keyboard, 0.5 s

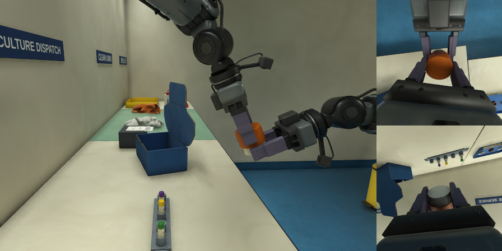R 154 179 542, -91 42 2, -2 0 -100, 51. L 140 143 542, 42 91 0, -19 9 -98, 58. Base. Camera 346, 0 23 97, 100 -2 0

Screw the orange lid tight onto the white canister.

R> z19 L> r1 e1 x10
